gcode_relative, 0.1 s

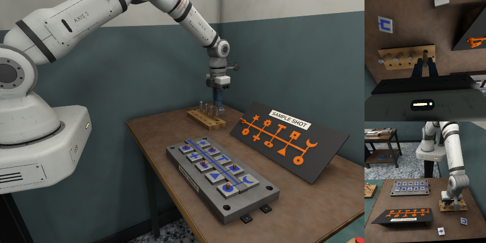R 678 252 106, 1 0 -100, 24 -97 0, 15. Base. Camera 352 -566 400, 18 90 -40, 98 -22 -4

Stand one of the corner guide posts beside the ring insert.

G91 G1 X-3.9 Y-12.6 Z5.0 A0.0 B0.0 C0.0 S0.4
